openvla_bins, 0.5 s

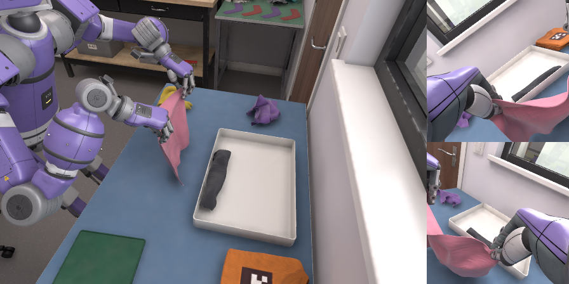R -149 -27 780, 9 52 85, 99 -9 -5, 0, tips 14 40 124, 21 51 125, 5 50 125, -12 47 122. L -104 -163 926, 7 78 62, -93 -17 32, 0, tips 12 -47 123, 22 -51 126, 1 -51 125, -12 -47 122. Base. Camera 762, 3 -72 -69

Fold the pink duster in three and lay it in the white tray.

146 116 94 126 166 132 0 128 128 128 128 128 128 128 128 128 128 128 128 149 114 100 125 137 102 1 128 128 128 128 128 128 128 128 128 128 128 128 128 128 128
